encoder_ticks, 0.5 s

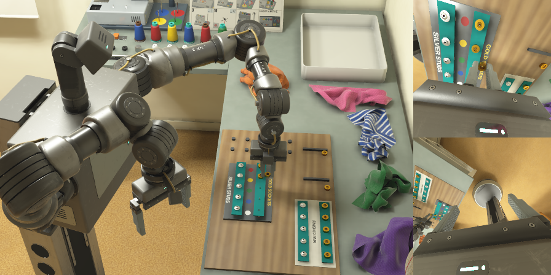R joints 153 31 -111 122 -72 52 -151, 372 -212 456, 0 0 -100, -50 -86 0, 110. L joints 94 51 -112 112 -72 -5 74, 460 355 81, 1 0 -100, 97 24 1, 18. Torso joints 749. Base. Camera 790 -994 1452, -28 70 -66, 94 35 -3
3791,2402,780,3441,1223,2636,335,110,3117,2627,779,3322,1231,1993,2890,18,749,0,0,2048

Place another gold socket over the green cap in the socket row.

3788,2404,781,3446,1226,2632,340,110,3096,2593,785,3365,1233,1968,2965,14,751,0,0,2048
